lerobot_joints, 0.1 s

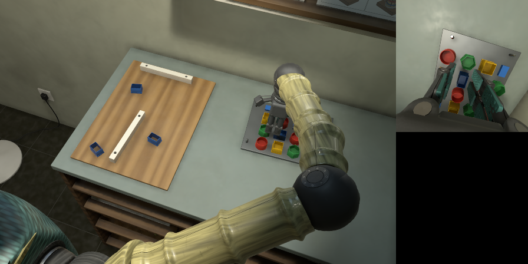R joints 137 52 25 91 -62 -66 -73, 764 -517 87, 1 0 -100, 100 1 1, 38. Torso joints 601. Base. Camera -14 -488 1091, 54 17 -82, 31 -95 1
{"j1.pos": 136.8, "j2.pos": 52.0, "j3.pos": 25.1, "j4.pos": 91.2, "j5.pos": -61.7, "j6.pos": -66.5, "j7.pos": -72.8, "grip.pos": 34, "t1.pos": 601.2, "forward.pos": 0.0, "left.pos": 0.0, "turn_left.pos": 0.0}

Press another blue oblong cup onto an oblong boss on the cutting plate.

{"j1.pos": 138.7, "j2.pos": 50.7, "j3.pos": 25.0, "j4.pos": 96.5, "j5.pos": -62.1, "j6.pos": -65.4, "j7.pos": -66.0, "grip.pos": 34, "t1.pos": 600.6, "forward.pos": 0.0, "left.pos": 0.0, "turn_left.pos": 0.0}
